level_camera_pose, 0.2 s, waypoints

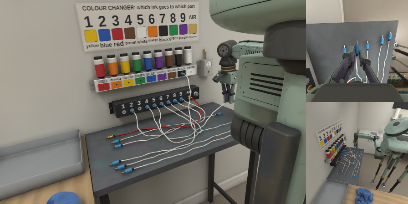R 354 314 842, 12 99 5, 36 1 -93, 12. Base. Camera 416, -3 33 94, 100 8 0
R589578460512599505536501407012 B500500500

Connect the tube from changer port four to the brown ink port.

R588550460509599511573500432000
